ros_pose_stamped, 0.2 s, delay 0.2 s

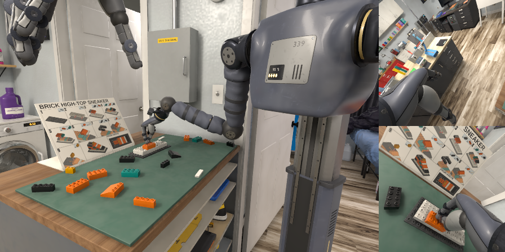R 256 -621 71, 2 -3 -100, 44 -90 4, 0, tips 14 49 121, 22 48 124, 6 51 124, -10 42 59, -22 41 53. L 606 57 397, 0 0 -100, -100 0 0, 96, tips 15 12 123, 21 -106 124, 4 -106 125, -13 -107 122, -28 -104 102. Base. Camera 651 352 371, -54 -82 -21, -84 55 2
right_pose: {position: {x: 0.2564, y: -0.6206, z: 0.0711}, orientation: {x: 0.974, y: 0.224, z: 0.009, w: 0.017}}
right_gripper: {position: 0.0000}
right_thumb: {thumb_x: 0.0139, thumb_y: 0.0494, thumb_z: 0.1210}
right_index: {index_x: 0.0223, index_y: 0.0484, index_z: 0.1243}
right_middle: {middle_x: 0.0057, middle_y: 0.0510, middle_z: 0.1242}
right_ring: {ring_x: -0.0103, ring_y: 0.0418, ring_z: 0.0588}
right_little: {little_x: -0.0219, little_y: 0.0410, little_z: 0.0533}
left_pose: {position: {x: 0.6062, y: 0.0570, z: 0.3969}, orientation: {x: 0.707, y: -0.707, z: 0.001, w: 0.001}}
left_gripper: {position: 0.0960}
left_thumb: {thumb_x: 0.0151, thumb_y: 0.0120, thumb_z: 0.1231}
left_index: {index_x: 0.0211, index_y: -0.1057, index_z: 0.1242}
left_middle: {middle_x: 0.0040, middle_y: -0.1062, middle_z: 0.1253}
left_ring: {ring_x: -0.0125, ring_y: -0.1069, ring_z: 0.1215}
left_little: {little_x: -0.0281, little_y: -0.1044, little_z: 0.1022}
base: {forward: 0.0000, left: 0.0000, turn_left: 0.000}

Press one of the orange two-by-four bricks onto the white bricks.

right_pose: {position: {x: 0.2534, y: -0.6192, z: 0.0802}, orientation: {x: 0.974, y: 0.224, z: 0.001, w: -0.002}}
right_gripper: {position: 0.0172}
right_thumb: {thumb_x: 0.0155, thumb_y: 0.0231, thumb_z: 0.1241}
right_index: {index_x: 0.0247, index_y: 0.0709, index_z: 0.1264}
right_middle: {middle_x: 0.0057, middle_y: 0.0691, middle_z: 0.1257}
right_ring: {ring_x: -0.0103, ring_y: 0.0411, ring_z: 0.0621}
right_little: {little_x: -0.0219, little_y: 0.0401, little_z: 0.0560}
left_pose: {position: {x: 0.6065, y: 0.0532, z: 0.3978}, orientation: {x: 0.707, y: -0.707, z: 0.000, w: 0.000}}
base: {forward: -0.0003, left: 0.0000, turn_left: 0.000}
